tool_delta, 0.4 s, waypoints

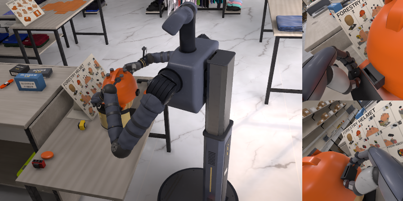R -244 938 1622, -26 18 -95, -97 -1 26, 29, tips 17 24 124, 25 68 126, 8 68 125, -10 43 56, -22 42 51. L -366 968 1346, 0 96 27, 87 14 -47, 25, tips 15 -28 124, 24 -67 125, 6 -68 125, -10 -40 66, -22 -39 59. Base. Camera 1163, -5 58 81, 100 9 0

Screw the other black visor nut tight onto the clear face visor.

R499500500500500500485t505544480i495475491m497479491r500500500l500500500 L501500500508496470479t502482495i499511498m500510497r500500495l501499496 B500500500
